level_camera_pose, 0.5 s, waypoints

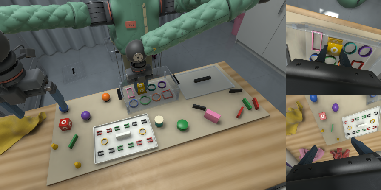R -315 334 264, 0 100 0, 98 0 19, 110. L -50 546 533, 0 100 0, 96 0 27, 37. Camera 587, -6 74 67, 100 8 0
R421584316500600500598500519110 L487636383500600500596500527037

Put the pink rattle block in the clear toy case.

L487630383500600500596500528052
